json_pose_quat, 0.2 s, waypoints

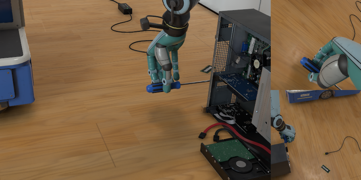R 441 613 95, 33 5 -94, -94 -7 -33, 18, tips 19 38 148, 25 75 149, 5 74 149, -16 71 144, -33 71 130. Camera 1283 236 573, -83 29 -47, 32 95 3
{"arm": {"position": [0.441, 0.613, 0.095], "rotation": [0.132, -0.726, 0.667, -0.105], "gripper": 0.018, "thumb": [0.019, 0.038, 0.148], "index": [0.025, 0.075, 0.149], "middle": [0.005, 0.074, 0.149], "ring": [-0.016, 0.071, 0.144], "little": [-0.033, 0.071, 0.130]}}

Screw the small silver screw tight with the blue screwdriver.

{"arm": {"position": [0.441, 0.615, 0.096], "rotation": [0.132, -0.726, 0.667, -0.104], "gripper": 0.003, "thumb": [0.018, 0.052, 0.144], "index": [0.025, 0.068, 0.147], "middle": [0.004, 0.069, 0.148], "ring": [-0.015, 0.069, 0.144]}}
